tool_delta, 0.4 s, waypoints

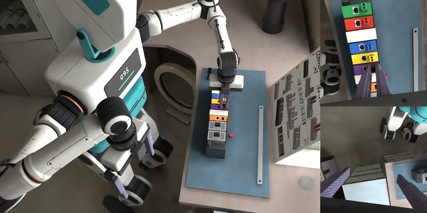R -147 725 352, 0 100 0, 48 0 88, 128. L 157 1012 779, 0 100 0, 98 0 -18, 11. Base. Camera 1138, -9 78 62, 99 11 0

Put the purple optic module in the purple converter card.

R499500500500500500500 L501501500500500500513 B500500500
